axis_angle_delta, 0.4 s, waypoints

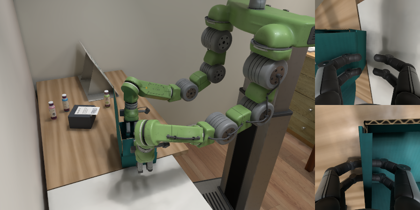R 529 -97 13, 5 0 -100, 2 100 0, 5, tips 18 -10 128, 18 11 128, -18 11 129, -18 -10 128. L 527 182 84, -1 -50 -87, 2 87 -50, 25, tips 18 21 130, 18 -20 130, -18 -20 131, -18 20 131. Base. Camera 671 935 773, -23 -84 -50, -97 25 2

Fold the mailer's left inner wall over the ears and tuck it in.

right position: -0.1 0.0 -1.1; rotation: -0.17 0.99 -0.03 0.6; gripper: 0.0; thumb: 0.0 1.1 -0.7; index: 0.0 -1.7 -1.1; middle: 0.0 -1.9 -1.2; ring: 0.0 1.8 -1.2
left position: 0.1 -4.9 -0.7; rotation: -1.00 0.05 0.00 4.2; gripper: 2.5; thumb: 0.0 0.0 0.1; index: 0.0 0.0 0.0; middle: 0.0 -0.1 0.0; ring: 0.0 0.0 0.0
base: 0.0 0.0 0.0
